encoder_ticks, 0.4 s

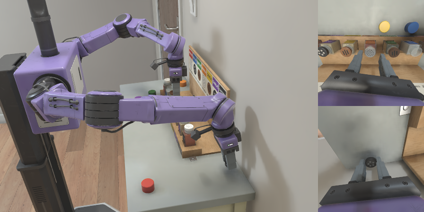R joints 111 50 53 74 -53 -75 38, 625 -386 44, 19 1 -98, -1 100 1, 32. L joints 111 10 73 77 -36 -100 84, 523 -16 134, 0 0 -100, 16 99 0, 47. Torso joints 763. Base. Camera 340 -1089 660, 9 88 -47, 99 -13 -7
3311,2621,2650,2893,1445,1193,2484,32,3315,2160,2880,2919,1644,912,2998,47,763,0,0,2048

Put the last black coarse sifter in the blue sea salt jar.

3398,2579,2651,3015,1461,1138,2653,0,3372,2286,2891,2962,1669,846,2978,47,763,0,0,2048
